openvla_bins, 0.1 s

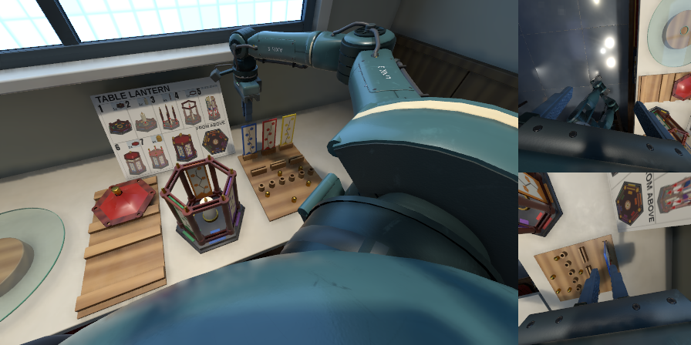R -39 -191 685, 0 67 74, -35 -69 63, 20. L -421 228 23, 1 67 74, -6 -74 67, 110. Base. Head -49 48. Camera 1371, 0 -67 -74

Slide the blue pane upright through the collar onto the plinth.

128 128 130 128 127 127 46 128 128 128 128 128 128 255 128 128 128 128 128
